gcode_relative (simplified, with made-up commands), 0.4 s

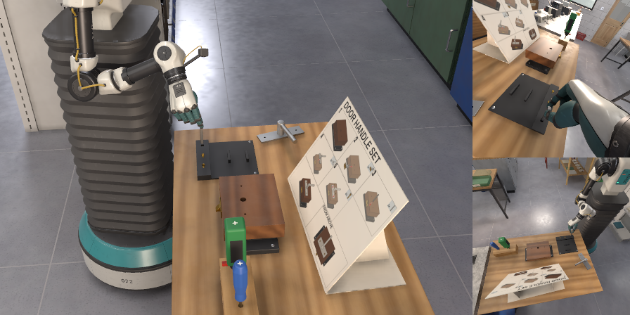R 369 -363 103, 33 8 -94, 22 -98 -1, 0, tips 15 39 124, 16 57 125, 6 44 65, -10 41 58, -22 41 52. Base. Camera 671 -1725 1010, -11 79 -60, 99 13 -1

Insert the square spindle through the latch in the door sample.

G91 G1 X34.9 Y-63.5 Z29.8 A-0.7 B0.0 C-0.5 S0.2
M100 (middle) 0.1 1.1 -1.6
M100 (ring) -0.9 2.5 -1.8
M100 (little) -0.3 1.0 -0.9
